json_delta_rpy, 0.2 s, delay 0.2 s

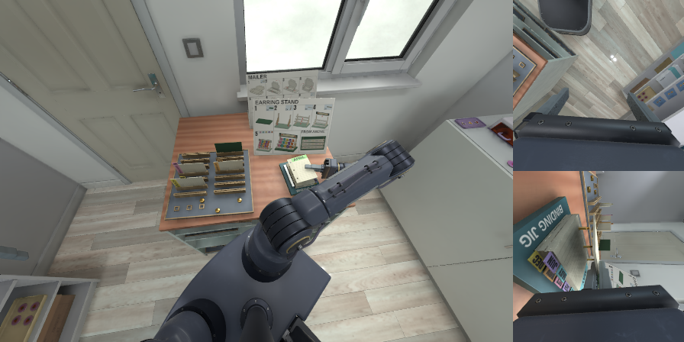R 175 -564 84, 84 53 -13, 7 12 99, 3. L 471 357 301, 0 0 -100, 0 100 0, 110. Base. Head -46 56. Camera 21 -53 756, 39 -40 -83, -72 -69 0

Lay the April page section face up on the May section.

{"right": {"position": {"x": -0.1, "y": 0.3, "z": -0.3}, "rotation": {"roll": 0.2, "pitch": 0.0, "yaw": 0.0}, "grip": 0.00}}
